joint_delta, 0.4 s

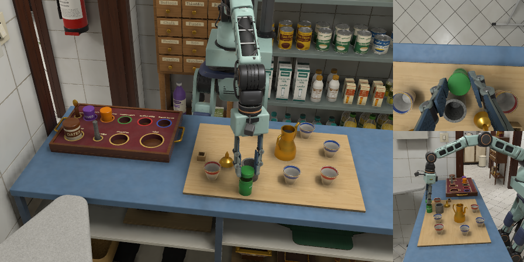R joints -4 61 7 50 -6 61 -7, 735 94 107, 14 4 -99, 29 -96 0, 42. Torso joints 417. Base. Camera 1681 76 904, -81 -11 -58, -14 99 0

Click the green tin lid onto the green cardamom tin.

R501508499501500490499489
